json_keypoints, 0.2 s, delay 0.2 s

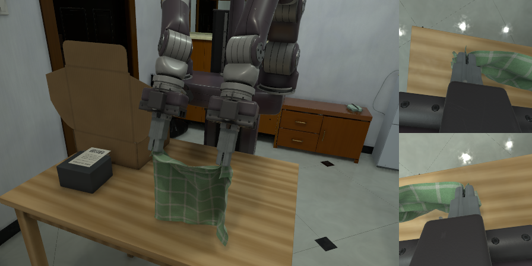R 531 -13 238, 43 -1 -90, 1 -100 1, 2. L 533 144 242, 44 0 -90, -1 -100 0, 2. Base. Camera 998 258 510, -86 -31 -41, -36 93 4
{"right": {"points": [479.6, -12.3, 346.7, 531.1, -1.9, 238.3, 531.3, -24.0, 238.5]}, "left": {"points": [480.2, 144.8, 349.4, 533.4, 133.2, 241.9, 533.6, 155.3, 241.9]}, "base": [0.0, 0.0, 0.000]}

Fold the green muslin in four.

{"right": {"points": [453.9, -11.9, 332.5, 497.0, -0.3, 220.4, 497.1, -24.7, 220.6]}, "left": {"points": [454.9, 144.5, 333.7, 499.9, 132.3, 222.5, 500.0, 155.9, 222.5]}, "base": [-0.1, 0.0, 0.000]}
